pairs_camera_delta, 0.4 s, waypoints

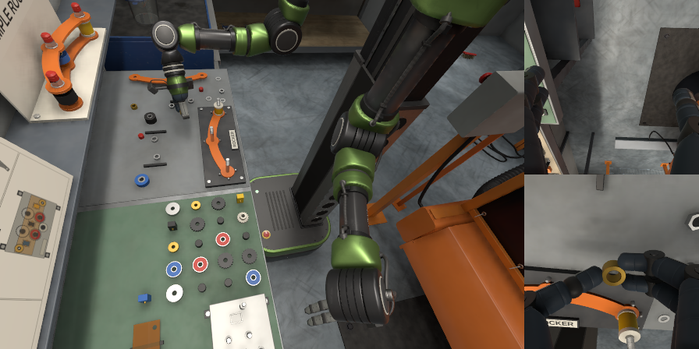R -271 -209 846, -13 52 84, -39 -81 44, 14, tips 0 -16 129, 12 14 131, -12 16 131. L 180 307 554, -13 59 79, 98 -3 19, 126, tips 0 75 145, 12 -74 147, -12 -74 147. Base. Camera 702, 12 -52 -84

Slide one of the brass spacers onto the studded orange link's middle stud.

R: position x=+107 y=+54 z=-49 rotation rx=-0.3 ry=+0.3 rz=-0.2 grip=-14 thumb thumb_x=+0 thumb_y=+3 thumb_z=-1 index index_x=+0 index_y=-1 index_z=-1 middle middle_x=+0 middle_y=-3 middle_z=-1 | L: position x=+0 y=+0 z=+0 | base forward=+0 left=+0 turn_left=+0.0
